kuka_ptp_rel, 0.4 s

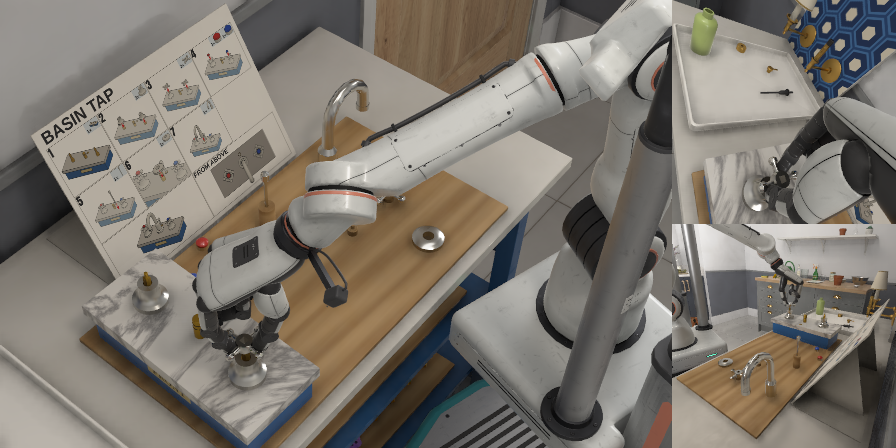R joints -74 -2 114 -25 38 15, 224 531 173, -1 -1 -100, 51 86 -1, 8, tips 21 45 176, 22 86 178, 9 64 89, -14 61 80, -31 60 72. Torso joints 412. Camera -523 920 1352, 54 -39 -75, -58 -82 1

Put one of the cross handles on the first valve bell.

PTP_REL {A1 -0.30, A2 0.44, A3 1.03, A4 -1.14, A5 -1.57, A6 2.44}
GRIP(0.0)
